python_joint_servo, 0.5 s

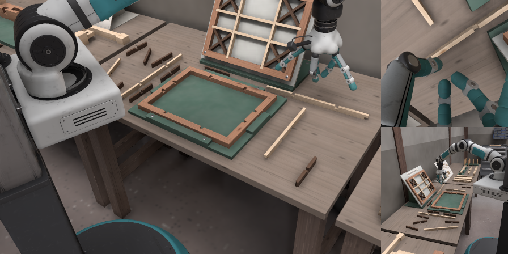R joints 8 64 56 0 60 -33, 761 -94 109, 0 0 -100, 90 43 0, 19, tips 0 -18 146, 112 -36 130, 10 14 146, -10 14 146, -112 -36 130. Torso joints 685. Base. Camera -15 -822 769, 33 70 -63, 87 -48 -8
arm.servo_j([0.134, 1.119, 0.976, -0.002, 1.043, -0.576])
arm.gripper.move(0.019)
arm.move_thumb(0.000, -0.018, 0.146)
arm.move_index(0.112, -0.036, 0.130)
arm.move_middle(0.010, 0.014, 0.146)
arm.move_ring(-0.010, 0.014, 0.146)
arm.move_little(-0.112, -0.036, 0.130)
torso.move(0.685)
base.move(0.000, 0.000, 0.000)

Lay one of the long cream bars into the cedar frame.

arm.servo_j([0.134, 1.101, 0.986, -0.002, 1.049, -0.576])
arm.gripper.move(0.023)
arm.move_thumb(0.000, -0.019, 0.147)
arm.move_index(0.112, -0.037, 0.129)
arm.move_middle(0.011, 0.016, 0.147)
arm.move_ring(-0.011, 0.016, 0.147)
arm.move_little(-0.112, -0.037, 0.129)
torso.move(0.627)
